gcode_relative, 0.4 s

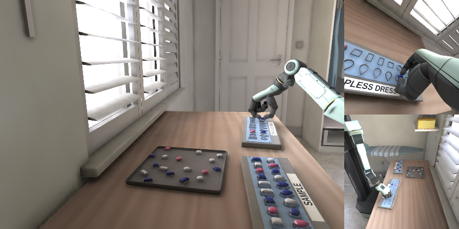R 500 -377 40, 0 0 -100, 96 -28 0, 4, tips 23 38 129, 24 68 131, 8 53 80, -14 50 71. Base. Camera 534 831 333, 31 -93 -22, -95 -31 -3

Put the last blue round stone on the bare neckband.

G91 G1 X0.9 Y-0.6 Z-8.3 A0.0 B0.0 C0.0 S4.9
M100 (thumb) -1.0 -4.1 1.4
M100 (index) -1.0 3.9 1.3
